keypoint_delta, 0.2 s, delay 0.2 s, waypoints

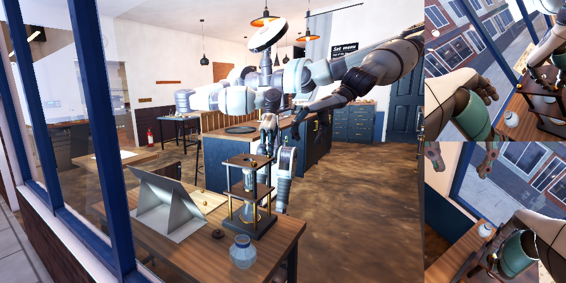R 236 273 955, -2 100 -4, -51 -5 -86, 7, tips 21 43 153, 34 68 155, 9 71 155. L 337 183 796, -25 97 -3, 96 26 15, 68, tips 21 -14 153, 34 -102 155, 9 -102 154. Base. Camera 1338, -1 22 98, 100 6 0

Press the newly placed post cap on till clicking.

R500499500502501505497500497t500500500i500500500m500500500 L501500500503501501494499500t500500500i500500500 B499500500
